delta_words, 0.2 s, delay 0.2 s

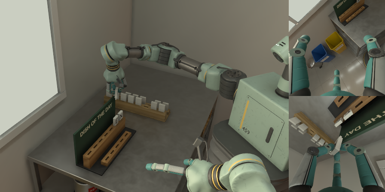R -94 752 1211, 6 96 28, -100 4 8, 15, tips 0 -16 147, 12 8 146, -13 8 145. L 114 629 558, -58 65 49, 61 -5 79, 142, tips 0 82 147, 71 -41 147, -71 -41 147. Base. Camera 991, 3 54 84, 100 -6 0

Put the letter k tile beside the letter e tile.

R left 5 down 6 near 69 tipnear 1 cw 18 tipright 1 close 14t500506498i498495498m501496499 L up 1 tipaway 0 B500500500
